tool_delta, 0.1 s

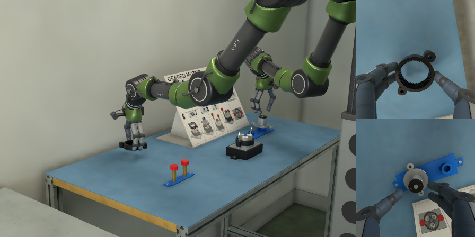R 370 544 2112, 0 100 0, -80 0 -60, 45, tips 0 -32 145, 12 30 146, -12 30 146. L -155 592 1774, 0 100 0, -44 0 90, 63, tips 0 40 145, 12 -40 147, -12 -40 147. Base. Camera 646, 0 27 96, 100 -1 0

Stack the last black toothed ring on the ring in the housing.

R500500529500500500491t500506499i500495499m500495499 L459485480500500521485t500488498i500512499m500510499 B500500500
